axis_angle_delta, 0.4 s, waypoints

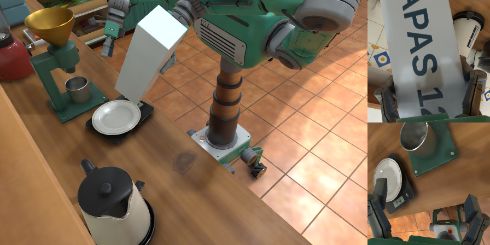R 481 -248 129, 56 27 -79, -39 -75 -53, 116. L 487 134 325, 86 12 -50, -40 76 -51, 89. Camera 753 672 731, -39 -55 -74, -81 59 -1

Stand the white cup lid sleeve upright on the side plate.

right position: 0.0 0.0 0.0; rotation: -0.90 0.02 0.44 0.1
left position: 3.2 -6.7 -4.4; rotation: 0.71 0.00 -0.70 26.0; gripper: 7.9
